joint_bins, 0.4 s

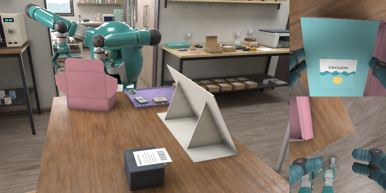R joints 151 81 -115 125 -75 70 -22, 450 -205 174, 14 0 -99, -1 -100 0, 42, tips 0 -30 129, 12 29 131, -12 29 130. L joints 120 47 -80 90 -82 87 68, 534 53 121, 1 1 -100, 100 -1 1, 97, tips 0 59 145, 12 -55 146, -12 -55 146. Torso joints 370. Base. Camera 1697 445 545, -92 -12 -38, -13 99 2

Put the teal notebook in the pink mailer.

128 128 128 128 128 128 128 85 128 128 128 128 128 128 128 128 128 125 105 120 124 100 109 148 166 128 128 128 128 128 128 128 128 128 128 128 128 128
